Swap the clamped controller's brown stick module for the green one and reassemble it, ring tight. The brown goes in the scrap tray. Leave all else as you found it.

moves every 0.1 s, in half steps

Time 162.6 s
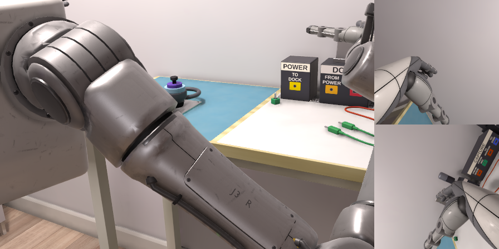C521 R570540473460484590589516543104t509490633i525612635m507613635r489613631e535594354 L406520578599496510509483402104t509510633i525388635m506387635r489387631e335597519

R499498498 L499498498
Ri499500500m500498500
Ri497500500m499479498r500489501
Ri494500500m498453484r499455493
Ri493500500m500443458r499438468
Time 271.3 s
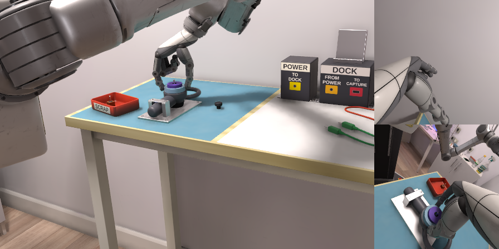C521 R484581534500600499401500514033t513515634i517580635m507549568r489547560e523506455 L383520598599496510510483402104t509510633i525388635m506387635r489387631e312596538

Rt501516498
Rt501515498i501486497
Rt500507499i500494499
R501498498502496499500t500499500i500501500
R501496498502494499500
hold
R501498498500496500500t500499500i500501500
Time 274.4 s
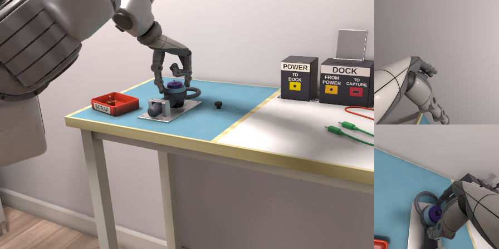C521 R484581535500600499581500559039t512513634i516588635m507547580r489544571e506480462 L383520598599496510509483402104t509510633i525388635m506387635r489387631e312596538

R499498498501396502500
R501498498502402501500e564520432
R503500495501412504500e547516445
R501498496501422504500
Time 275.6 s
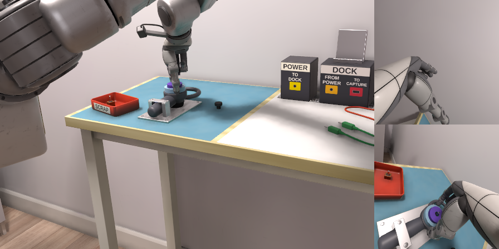C521 R484581534500600500491500600039t512513634i516588635m507547580r489544571e524489443 L383520598599496510510483402104t509510633i525388635m506387635r489387631e312596538

Rt500499500
Rt500502500i500496500
R499498498t500503500i500495500
R499498498500504500500i500495500e492492508
R499498498500508500500t500502500i500495500
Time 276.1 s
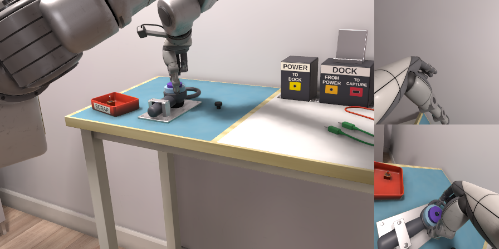C521 R484581535500600500492500600035t513515634i516584635m507547580r489544571e523489443 L383520598599496510510483402104t509510633i525388635m506387635r489387631e312596538

R499498498500524500500t500502500i501500500
R501498498500546500500t500503500i501495500
R501498498499574498500t500512499i501486498m500500497r500500497e452462544
R501498498499598498500t501520497i502478496
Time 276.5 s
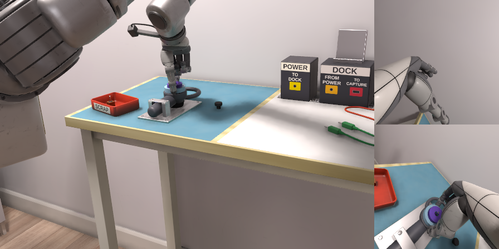C521 R485581535499600500523501597033t513516634i516583636m507547579r489544570e516481448 L383520598599496510510483402104t509510633i525388635m506387635r489387631e312596538

R503498497499612498500t501519497m500500496r500500497
R503498495499616498500t501522496i502477495m500500497r500500497e428490583
R500498494499616496500t502522496m500500497r500500497
R500498494499616496500t502522496m500500497r500500497
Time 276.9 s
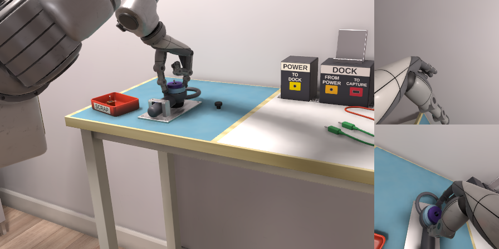C521 R485581535499600500587501550032t513516634i516582635m507547575r489544566e503479463 L383520599599496510510483402104t509510633i525388635m506387635r489387631e312596538

R500498494499614498500t501522496m500500497r500501497
R498498494499614498500t502522496m500500497r500501497e447536565
R496498495498614499500t502522496m500500497r500501497
R497498497498614501500t502522496m500500497r500501498
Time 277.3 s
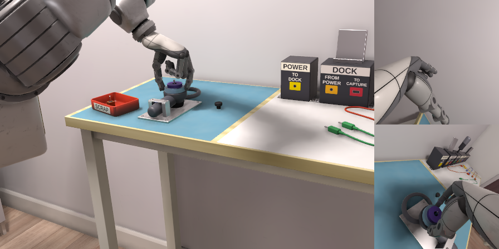C521 R485581534500600500595500470032t513516634i517581635m507547571r489545562e493486476 L383520598599496510510483402104t509510633i525388635m506387635r489387631e312596538

R498500499500614500500t502522496m500501498
R497500497500614500500t502523496m500501498r500502499
R499498496500496500500t502522496m500501499
Rt502523496
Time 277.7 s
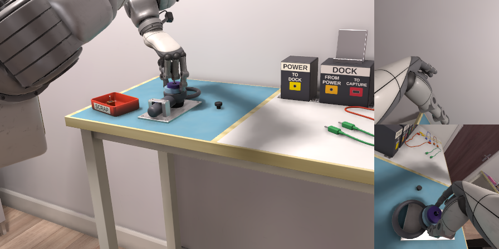C521 R485581534500600500568500427033t513516634i516581635m507548568r489547560e492494480 L384520599599496510510483402104t509510633i525388635m506387635r489387631e312596538

Rt502522496
Rt502522496
Rt502522496
R502498499t502523496i504478495
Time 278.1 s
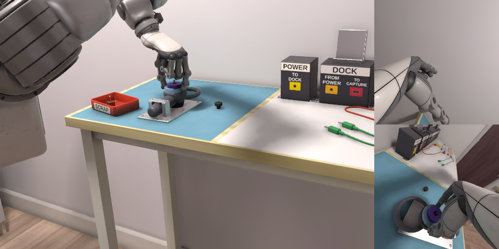C521 R485581534500600500577500436032t513516634i515581635m507548568r489547560e492492479 L383520598599496510510483402104t509510633i525388635m506387635r489387631e312596538

R502498499500504500500t503531493i505470492
R502498501500514500500t502532493i505469491
R502500501502528501500t502532492
R502500501502540501500t502532492
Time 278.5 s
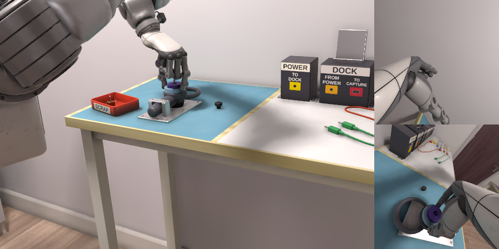C521 R484581534500600500570500428032t513517634i515580635m507548568r489547560e492494480 L383520598599496510510483402104t509510633i525388635m506387635r489387631e312596538

R502498501500542500500t502532492
R502498501500540500500t502532493
R500500500502528499500t502532492
Rt502532492
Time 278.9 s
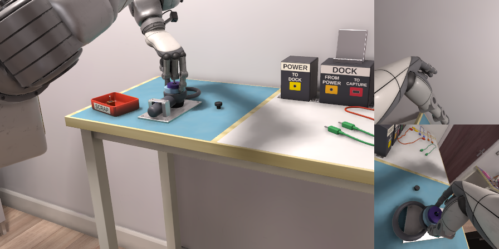C521 R485581534500600500550500414032t513516634i517581635m507548568r489547560e492498482 L384520599599496510510483402104t509510633i525388635m506387635r489387631e312596538

R499498498500506500500t502532492
Rt502532492
Rt503532492
Rt502529493i502472492
Rt501513499i501487498
Rt500499500i500500501
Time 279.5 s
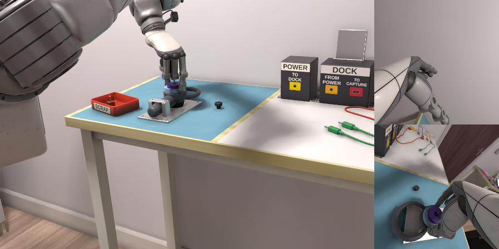C521 R485581534500600500550500413032t513516634i517581635m507548568r489547560e492498482 L383520598599496510510483402104t509510633i525388635m506387635r489387631e312596538

Ri500501500
hold
R499500498t500499500i499500499
Ri500501500
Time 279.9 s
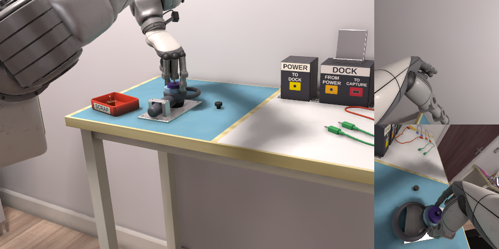C521 R485581534500600500548500413036t513514634i518583636m507548568r489547560e492498482 L383520598599496510510483402104t509510633i525388635m506387635r489387631e312596538

Rt499496500i499504500m500500502r500499502
Rt500499500i499504500m500499506r500498505
Rt500501500m500500506r500499506
Rm500500507r500499506
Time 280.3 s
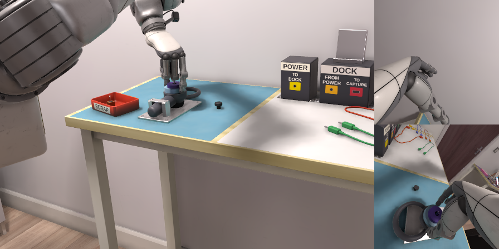C521 R485581534500600500548500412039t512512634i517587636m507548573r489545565e492498482 L383520598599496510510483402104t509510633i525388635m506387635r489387631e312596538

Rm500500506r500499505
Rt500501500m500499505r500498504
Rt500499500i500499500r500499503
Rt501502500i500496500
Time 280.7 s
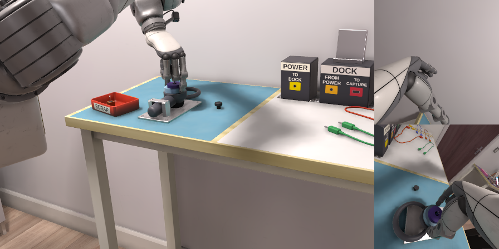C521 R485581534500600500548500412037t513514634i516588636m507547580r489543571e492498482 L383520598599496510510483402104t509510633i525388635m506387635r489387631e312596538

Ri500495500
R501498498500504500500i500495500
R501498498500508500500t500498500i500499500
R499498498502526499500t500505499i500494499m500500499r500500499
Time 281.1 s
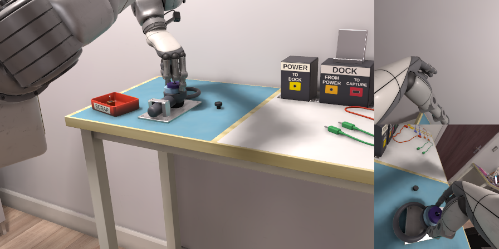C521 R485581534500600500546500411035t513514634i516584636m507547580r489544571e493499482 L383520598599496510510483402104t509510633i525388635m506387635r489387631e312596538

R499498498502550499500t500514499i501486498m500500497r500500497
R499498498500572500500t501521497i502478496m500500496e509536504
R497500497501586502500t501519497r500500497
R496498499500594500500t501521496i501477495m500500497r500500497
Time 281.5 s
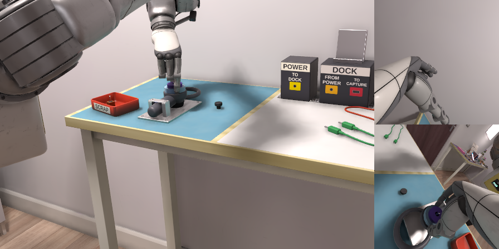C521 R485581534501600500501500400032t513516634i518582636m507547576r489544568e495505482 L383520598599496510510483402104t509510633i525388635m506387635r489387631e312596538

R499498496500496500500t501521497m500500497r500500497
Rt501520497m500500497r500500497
Rt501521496m500500497r500501497
Rt502521496m500500497r500501497
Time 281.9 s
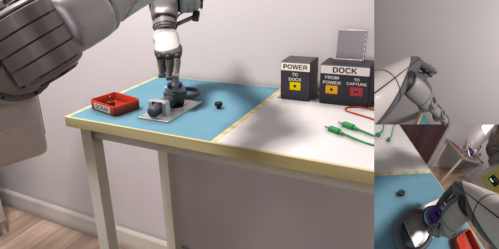C521 R485581534501600500501500400032t513517634i515582635m507547572r489544564e496505482 L383520599599496510510483402104t509510633i525388635m506387635r489387631e312596538

Rt501521496i504477495m500500497r500501497
Rt501522496i504476495m500501497r500501498
R493498498500504500500t502530493i505468491
R489498497501512502500t502531493m500501498r500502499
